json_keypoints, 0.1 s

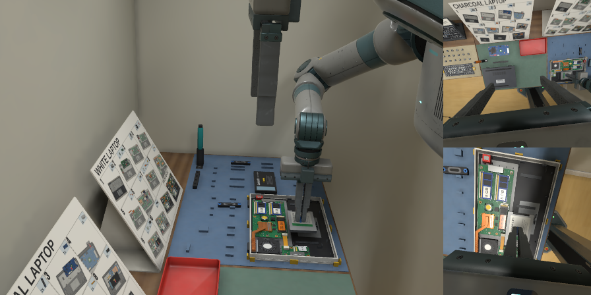R 322 -237 59, 0 0 -100, -100 5 0, 4. L 486 193 513, 0 0 -100, 0 -100 0, 128. Base. Camera 550 908 736, -1 -92 -39, -100 -1 3
{"right": {"points": [321.6, -237.0, 178.8, 334.0, -237.7, 58.9, 309.9, -236.6, 58.8]}, "left": {"points": [486.4, 193.4, 632.8, 486.2, 119.4, 512.8, 486.0, 267.4, 512.8]}, "base": [0.0, 0.0, 0.000]}

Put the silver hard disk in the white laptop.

{"right": {"points": [310.4, -216.0, 165.2, 320.1, -215.8, 45.2, 300.1, -214.9, 45.2]}, "left": {"points": [486.2, 193.8, 632.8, 486.0, 119.7, 512.8, 485.8, 267.7, 512.7]}, "base": [0.0, 0.2, 0.000]}
